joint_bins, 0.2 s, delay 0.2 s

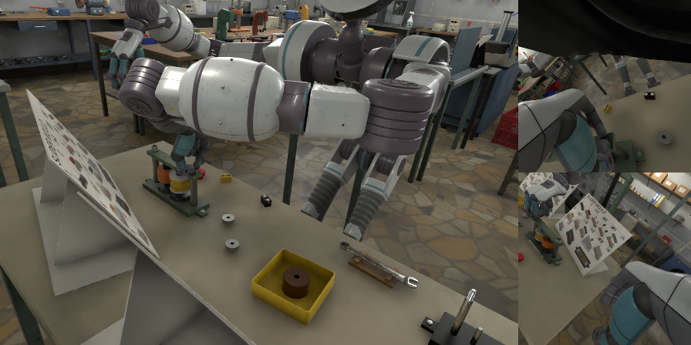R joints 12 79 45 115 91 -79 -1, 573 -531 203, 0 0 -100, 94 35 0, 44, tips 21 26 153, 30 90 155, 6 90 154. L joints 126 17 -92 77 130 -95 -98, 688 -73 112, 0 -2 -100, 94 34 -1, 0, tips 25 -43 132, 27 -71 135, 9 -56 79. Torso joints 352. Base. Camera 1152 532 514, -67 -57 -47, -67 74 7

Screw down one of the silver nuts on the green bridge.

128 128 128 128 128 128 128 95 128 128 128 128 128 128 128 128 128 128 126 129 128 124 122 118 0 128 128 128 128 128 128 128 128 128 128 128 128 128
